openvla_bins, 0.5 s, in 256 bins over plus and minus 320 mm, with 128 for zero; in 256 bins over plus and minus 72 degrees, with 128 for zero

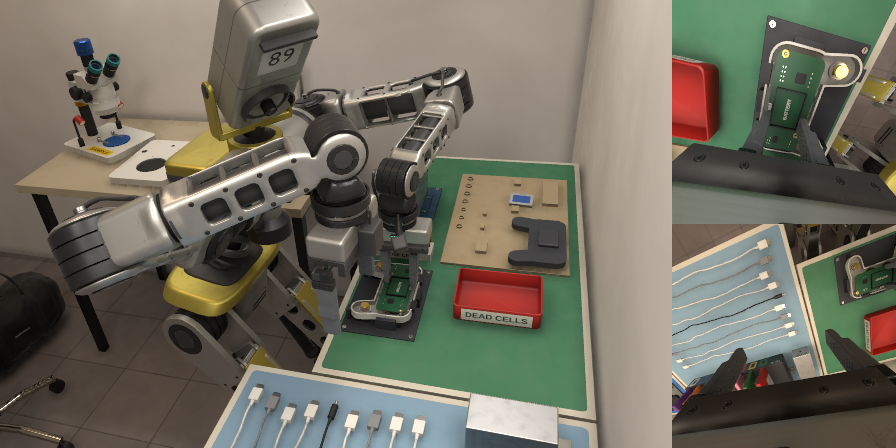R 18 89 760, 9 83 54, 39 -53 75, 110. L 120 97 1098, 9 83 54, -95 -9 29, 37. Base. Camera 738, -9 -83 -54

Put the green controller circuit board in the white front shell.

128 128 128 128 128 128 255 128 129 128 128 128 128 79 128 128 128
